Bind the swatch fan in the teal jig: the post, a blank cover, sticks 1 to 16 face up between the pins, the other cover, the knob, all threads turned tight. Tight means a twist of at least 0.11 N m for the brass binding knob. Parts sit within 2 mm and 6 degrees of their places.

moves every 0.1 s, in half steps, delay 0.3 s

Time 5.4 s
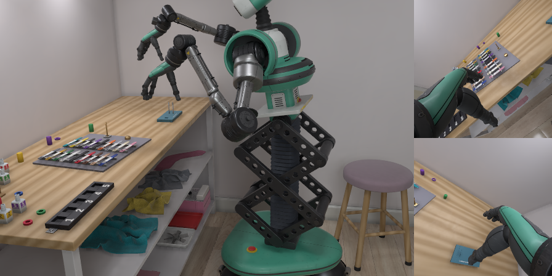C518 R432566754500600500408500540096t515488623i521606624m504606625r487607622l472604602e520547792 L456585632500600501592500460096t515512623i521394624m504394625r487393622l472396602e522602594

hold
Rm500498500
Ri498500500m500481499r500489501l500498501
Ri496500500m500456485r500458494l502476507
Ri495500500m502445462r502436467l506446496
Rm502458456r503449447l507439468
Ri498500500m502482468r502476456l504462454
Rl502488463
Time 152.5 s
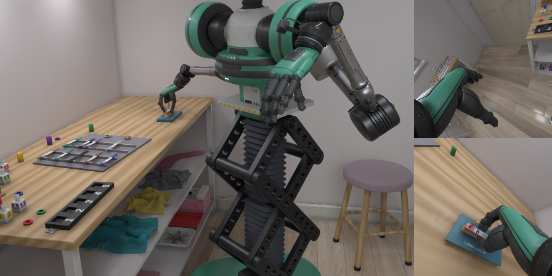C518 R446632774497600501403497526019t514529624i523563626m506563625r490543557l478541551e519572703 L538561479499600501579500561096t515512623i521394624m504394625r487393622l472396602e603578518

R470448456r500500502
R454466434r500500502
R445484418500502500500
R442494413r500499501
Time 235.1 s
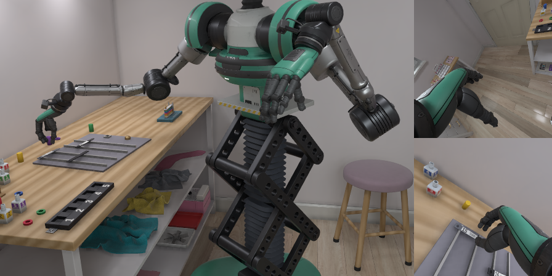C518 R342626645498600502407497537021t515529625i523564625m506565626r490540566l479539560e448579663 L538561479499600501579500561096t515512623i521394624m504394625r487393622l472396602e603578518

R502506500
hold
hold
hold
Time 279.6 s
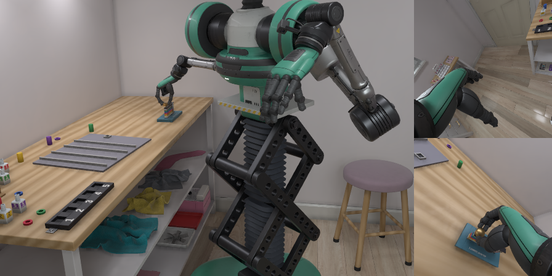C518 R445621765500600500403500524018t515531624i524564625m506563625r490543556l478542551e526570701 L538561478499600501579500561096t515512623i521394624m504394625r487393622l472396602e603578518

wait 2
Rt501507498i499496499m500497499
R500498500
hold
R500502500i500496499
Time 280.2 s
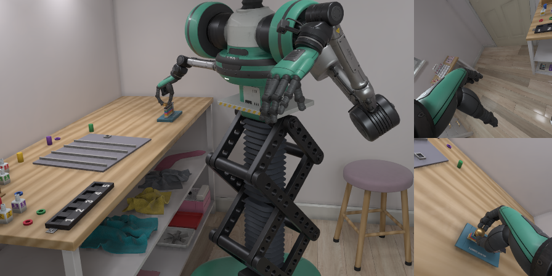C518 R445621765500600500403500524018t515531624i524563625m506563625r490543556l478542551e526570701 L538561479499600501579500561096t515512623i521394624m504394625r487393622l472396602e603578518

R498504500
R500504500
R500500500t500508498i499495499
Rt500509498m500496499
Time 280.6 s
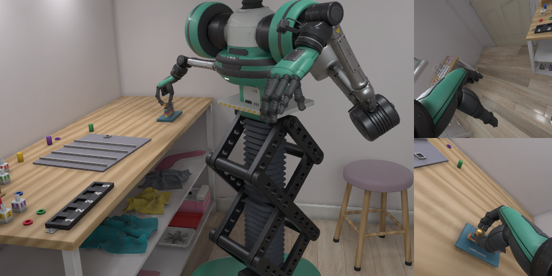C518 R445621765500600500403500524018t515531624i524564625m506563625r490543556l478542551e526570701 L538561479499600501579500561096t515512623i521394624m504394625r487393622l472396602e603578518

hold
hold
hold
hold
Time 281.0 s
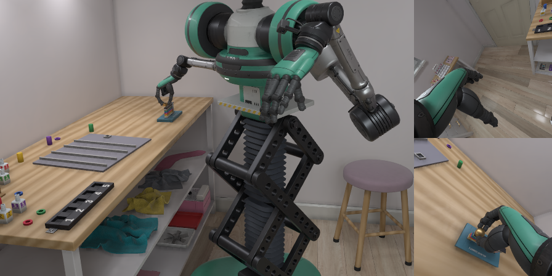C518 R445621765500600500403500524018t515530624i524563625m506563625r490543556l478542551e526570701 L538561479499600501579500561096t515512623i521394624m504394625r487393622l472396602e603578518

Rt501507499i500496499m500498499
R500498500t501506499
R502498498i500497499r500500501l500499500
R502500498498500500500t500505499l500499501
R500502500t500504499i499498499m500498500r500499502
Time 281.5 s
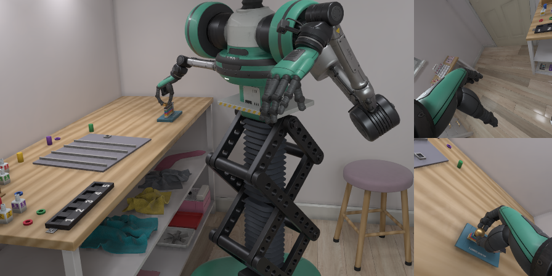C518 R445621765500600500403500524018t514530624i524563626m506563625r490543556l478542551e526570701 L538561479499600501579500561096t515512623i521394624m504394625r487393622l472396602e603578518

R500504502m500499500r500499502l501499502
R500504500r500499502l501499502
R500506500t501506498m500498499
R500500502t501508498i499496499m500497499
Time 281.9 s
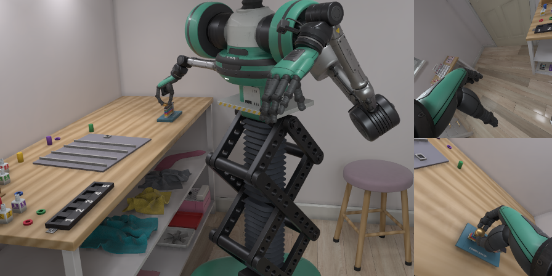C518 R445621765500600499403500524019t514530625i524563625m506563625r490543557l478541552e526570701 L538561479499600501579500561096t515512623i521394624m504394625r487393622l472396602e603578518

R500498502r500500499l500501499
Rr500501498
Rl500501498
hold
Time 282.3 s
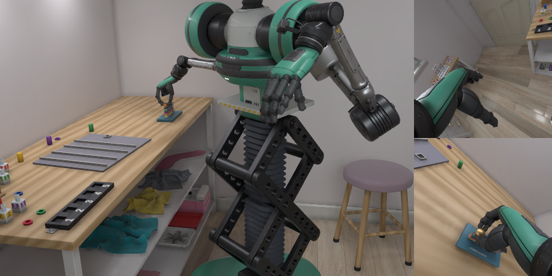C518 R445621765500600499403500524018t515530624i523564625m506563625r490542559l479540554e526570701 L538561478499600501579500561096t515512623i521394624m504394625r487393622l472396602e603578518

hold
Rt501509497i500494498m500496498r499500499
R500496498502500500500
hold
R500500498i499495499r500501499l500500499
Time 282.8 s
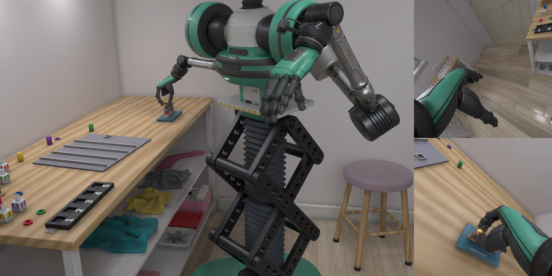C518 R445621765500600499403500524018t515531624i523564625m506563625r490543557l478541552e526570701 L538561479499600501579500561096t515512623i521394624m504394625r487393622l472396602e603578518

R498504500
R498504500
R500504500t501507499i499496499m500497499
R500504500
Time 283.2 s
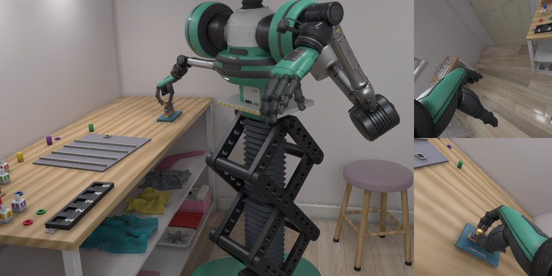C518 R445620764500600500403500524018t515530624i524563625m506563625r490543557l478541551e527570701 L538561479499600501579500561096t515512623i521394624m504394625r487393622l472396602e603578518

R500500500
Rt500509498i499495499
hold
R500500500
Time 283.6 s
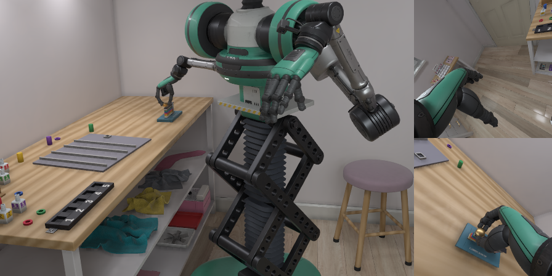C518 R445621764500600500403500524018t515530624i524563625m506563625r490543556l478541551e526571701 L538561478499600501579500561096t515512623i521394624m504394625r487393622l472396602e603578518

hold
hold
Rt501508498
R500498500t501506498i500496498
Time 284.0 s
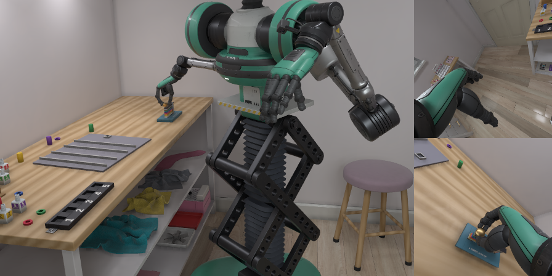C518 R445621764500600500403500524018t515530624i523563625m506563625r490543556l478541551e527571701 L538561479499600501579500561096t515512623i521394624m504394625r487393622l472396602e603578518

R500496500m500498500r500499501l501500501
Ri499496499
R500500502t501507498m500497499
R500504502
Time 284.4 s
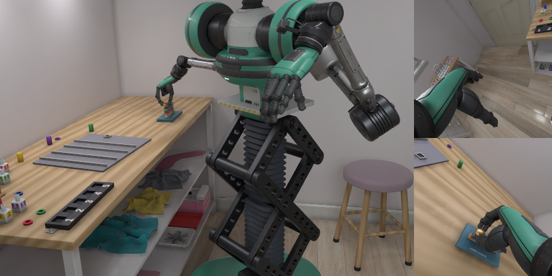C518 R445621764500600500403500524018t515530624i524563625m506563625r490543556l478541551e527571701 L538561479499600501579500561096t515512623i521394624m504394625r487393622l472396602e603578518

R500504500t501507499
R500504500
R500506500
R500500500t501509498i500495498r500501499
